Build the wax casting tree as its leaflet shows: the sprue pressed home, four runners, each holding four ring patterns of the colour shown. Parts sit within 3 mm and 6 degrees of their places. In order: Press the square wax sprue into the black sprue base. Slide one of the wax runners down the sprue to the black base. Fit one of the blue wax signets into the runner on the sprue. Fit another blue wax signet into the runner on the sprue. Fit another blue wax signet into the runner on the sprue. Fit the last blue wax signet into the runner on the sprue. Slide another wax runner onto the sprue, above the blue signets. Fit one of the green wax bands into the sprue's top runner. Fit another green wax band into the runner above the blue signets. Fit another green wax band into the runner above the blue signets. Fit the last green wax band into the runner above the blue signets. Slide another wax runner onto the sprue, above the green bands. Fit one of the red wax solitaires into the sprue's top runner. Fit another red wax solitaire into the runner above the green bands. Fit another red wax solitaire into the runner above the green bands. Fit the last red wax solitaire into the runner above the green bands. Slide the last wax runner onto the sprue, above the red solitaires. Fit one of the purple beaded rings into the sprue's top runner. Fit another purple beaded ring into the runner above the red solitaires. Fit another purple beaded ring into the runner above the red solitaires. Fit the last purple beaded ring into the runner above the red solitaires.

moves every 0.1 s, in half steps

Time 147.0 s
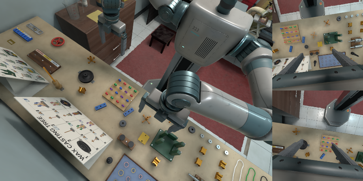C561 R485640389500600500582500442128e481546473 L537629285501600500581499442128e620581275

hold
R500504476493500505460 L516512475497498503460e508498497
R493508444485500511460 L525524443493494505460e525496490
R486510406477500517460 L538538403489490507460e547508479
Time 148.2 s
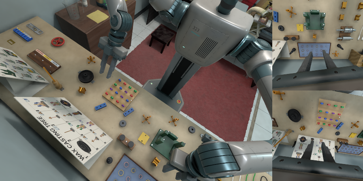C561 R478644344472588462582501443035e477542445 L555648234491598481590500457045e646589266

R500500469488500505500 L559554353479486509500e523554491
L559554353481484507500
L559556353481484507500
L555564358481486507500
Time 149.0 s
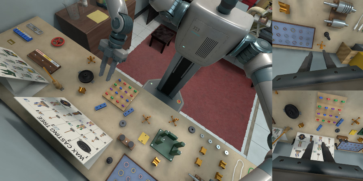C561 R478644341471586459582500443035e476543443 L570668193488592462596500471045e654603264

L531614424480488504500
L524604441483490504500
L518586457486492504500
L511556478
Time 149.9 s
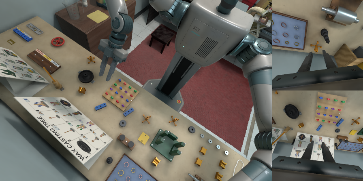C561 R478644341471586459582500443035e476543443 L575688179489587451598500478045e653615265

hold
hold
R503502505
hold
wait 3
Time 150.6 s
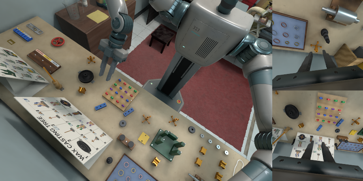C561 R478644342471586459582500443035e476543443 L575688180489587451598500478045e653615265

L495518496
L489536488
L487552481
L488556477
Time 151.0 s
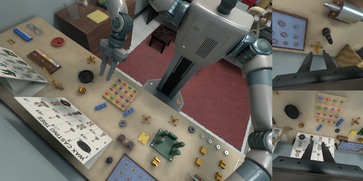C561 R478644342471586459582500443035e476543443 L573694177489587452598500478045e648617266

L494554479
L497546485
L501532493
hold
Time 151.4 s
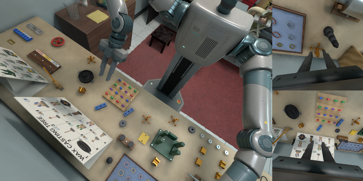C561 R478644342471586459582500443035e476543443 L572701173489587452598500478045e640622268

hold
L505498507500500500500
hold
hold
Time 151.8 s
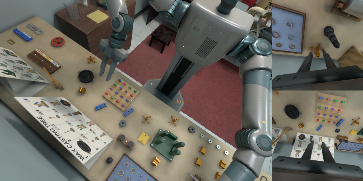C561 R478644342471586459582500443035e476543443 L572702173489587452598500478045e639623268

hold
L505496510500500500460
L505496510500500500460
L505496510500500500464
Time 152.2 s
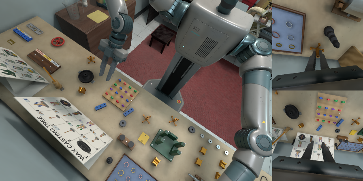C561 R478644342471586459582500443035e476543443 L572702173489587452598500478016e639623268

hold
L505492510
L505468510
L505438510
L508404509
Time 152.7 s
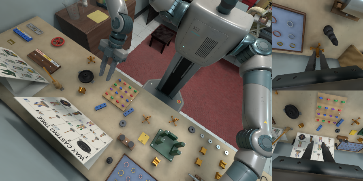C561 R478644342471586459582500443035e476543443 L572698173489587452598500478015e640621268

L510384513500502500500
L520372523499504502500
L532372533500506500500
L551380551500510500500
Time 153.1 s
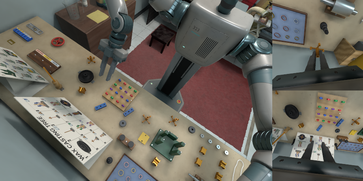C561 R478644342471586459582500443035e476543443 L574679175488586451597500477015e650610265

L568392568500512500500
L586412587500516500500
L600430599502518501500
L608444608503520500500
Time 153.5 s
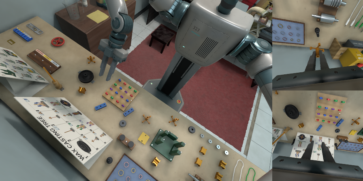C561 R478644342471586459582500443035e476543443 L586664187484586451595500469015e673602264

L612450612503522500500
L613454615503522500500
L613454615503522500500
L611456616503522500500
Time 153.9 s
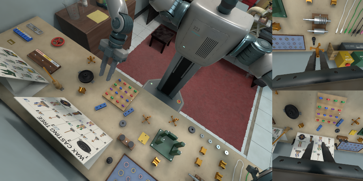C561 R478644342471586459582500443035e476543443 L603655204478586454591501458015e699600270

L611456616501522498500
L610454615501522498500
L608458611503522497500
L593464595504518498500
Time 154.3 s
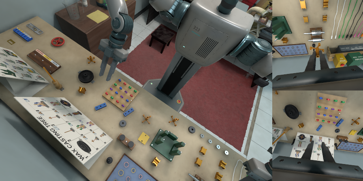C561 R478644342471586459582500443035e476543443 L621648222473586456585500448015e721599280

L573472575503514500500
L545484549
L522492527501506498500
hold
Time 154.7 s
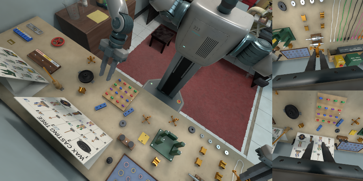C561 R478644342471586459582500443035e476543443 L630644231471586459582500443015e731599288

hold
L502500504500500500500
hold
hold
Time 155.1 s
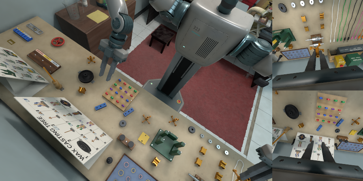C561 R478644341471586459582500443035e476543443 L630644231471587459581500442015e731599288

L500500503 B499494500
B497484500
R496502507500500500500 B494472500
B491461500
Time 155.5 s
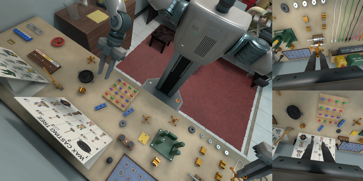C561 R475644345471586459582501443035e472543448 L627645235471587460582501442015e727599293

B490451499
R498502509 B488444499
B487439500
B487437500
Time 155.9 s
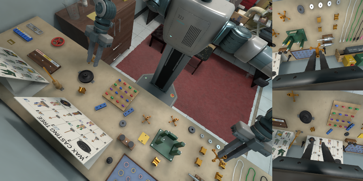C561 R457644364471586459582500442035e456543466 L609644254471587459581500442015e710599310

B487437500
B487438499
B487441499
B489447499
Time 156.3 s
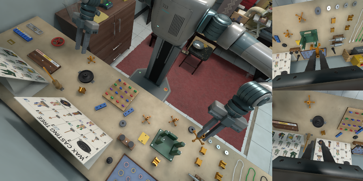C561 R439644385471586459582500442035e437543486 L590644274471587459581500442015e692599330

B491456500
B493466500
B495476500
B497488500
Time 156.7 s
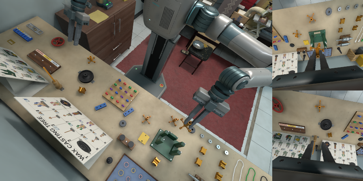C561 R427644397471586459582500442035e426543497 L579644286471587459581500442015e681599342

hold
hold
hold
hold
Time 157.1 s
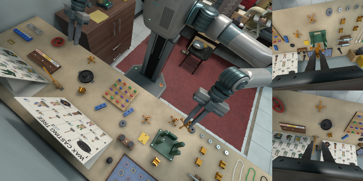C561 R428644396471586459582500442035e426543498 L579645286471587460581500442015e680599343

hold
hold
hold
hold
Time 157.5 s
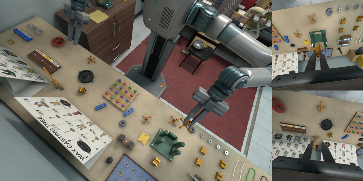C561 R427644397471586459582500442035e426543498 L579644286471587459581500442015e680599343

hold
hold
R498500506
R494496508499502502500
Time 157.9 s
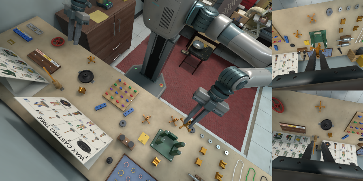C561 R428644397471586459582500442035e426543498 L579644286471587459581500442015e680599343

R491490511497504500500
R486486514497504500500
R480480517496506502500
R475476521494508500500
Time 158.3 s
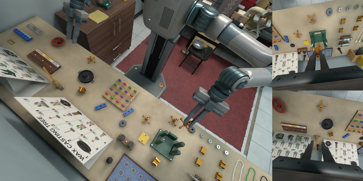C561 R425642398470586458580500441035e426543501 L579644286471587459581500442015e680599343

R471472525494510500500
R468468528492510501500
R466464531492512501500
R465462536492512501500
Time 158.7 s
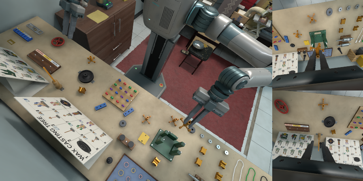C561 R421637402467584457577497437035e426544510 L579644286471587459581500442015e680599343

R462458539490514499500e505504541
R461456543490514499500
R461456546488516498500
R463454547488516498500
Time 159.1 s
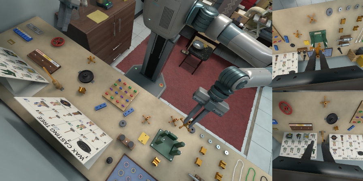C561 R414630408464582454572493431035e427546521 L579644286471587459581500442015e680599343

R463456550487516497500
R464456551485516496500
R467460551484514494500e503534555
R473462550482514493500
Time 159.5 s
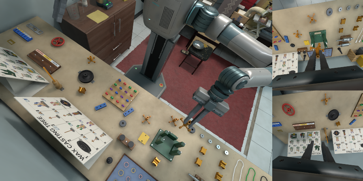C561 R409623415462579451566486426035e428553535 L579644286471587459581500442015e680599343

R477464549482514493500
R482466545481512492500
R487470544482510490500e499554544
R490472539481508489500e498558540
